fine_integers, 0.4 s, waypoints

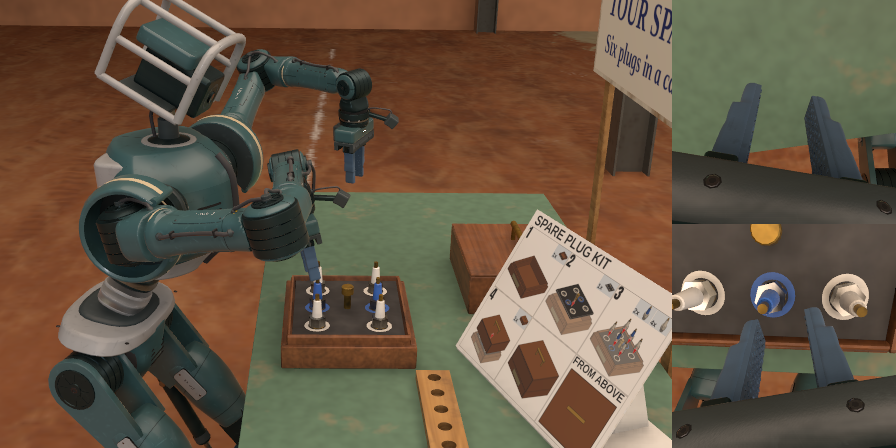R 308 -8 142, 18 12 -98, 46 -89 -2, 31. L 305 384 206, 1 8 -100, -22 -97 -8, 34. Base. Camera 698 -1513 841, -21 91 -36, 97 23 1
30763,-813,14246,-29645,-7203,-3130,3124,30487,38397,20639,-30464,3441,-19,3404,0,0,0

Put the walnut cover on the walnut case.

30612,-1597,14695,-29736,-7084,-2959,3124,31562,38273,20568,-30331,3920,-114,3463,-6,14,2
